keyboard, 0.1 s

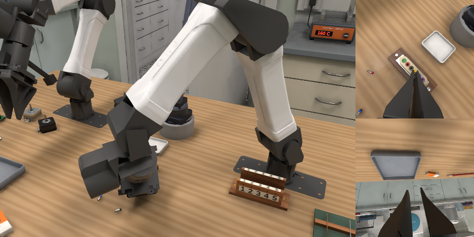R -369 329 592, -11 75 -66, 99 3 -13, 21. L -97 413 548, -15 74 66, 97 0 22, 4. Camera 457, 0 50 87, 100 0 0

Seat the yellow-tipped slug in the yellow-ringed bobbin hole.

L> f1 x1
